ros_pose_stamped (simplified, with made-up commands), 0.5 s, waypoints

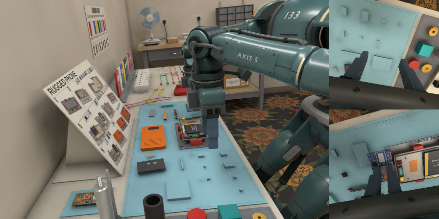R 383 -108 65, 0 0 -100, 0 100 0, 12. L 401 284 134, 0 0 -100, 0 100 0, 62. Base. Camera 497 817 408, 0 -94 -35, -100 3 -9
right_pose: {position: {x: 0.3828, y: -0.1076, z: 0.0647}, orientation: {x: 0.002, y: 1.000, z: 0.000, w: 0.001}}
right_gripper: {position: 0.0123}
left_pose: {position: {x: 0.4014, y: 0.2838, z: 0.1340}, orientation: {x: 0.001, y: 1.000, z: 0.002, w: 0.001}}
left_gripper: {position: 0.0616}
base: {forward: 0.0000, left: 0.0000, turn_left: 0.000}

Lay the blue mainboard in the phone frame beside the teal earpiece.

right_pose: {position: {x: 0.4121, y: -0.0442, z: 0.0540}, orientation: {x: 0.002, y: 1.000, z: 0.004, w: 0.000}}
right_gripper: {position: 0.0094}
left_pose: {position: {x: 0.4015, y: 0.2839, z: 0.1339}, orientation: {x: 0.001, y: 1.000, z: 0.002, w: 0.001}}
base: {forward: -0.0002, left: 0.0000, turn_left: 0.000}
